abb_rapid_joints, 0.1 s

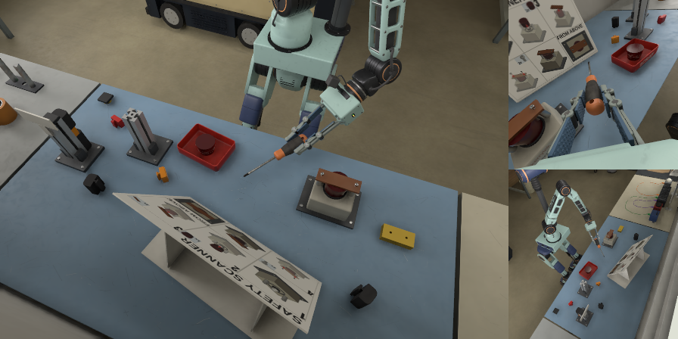R joints -52 31 4 131 -74 62 -21, 409 152 914, 64 -52 -56, -63 -78 -1, 32. Torso joints 323. Base. Camera 922 234 1573, -49 -20 -84, -37 93 0
MoveAbsJ [-52.4,30.6,4.3,130.6,-74.2,61.5,-20.9], vmax, fine, tool0;
g_MoveTo 32.4;
Set_torso [323.4];
Set_base [0.0,0.0,0.0];

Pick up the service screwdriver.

MoveAbsJ [-46.5,19.2,7.9,125.3,-61.8,58.4,-42.5], vmax, fine, tool0;
g_MoveTo 0.4;
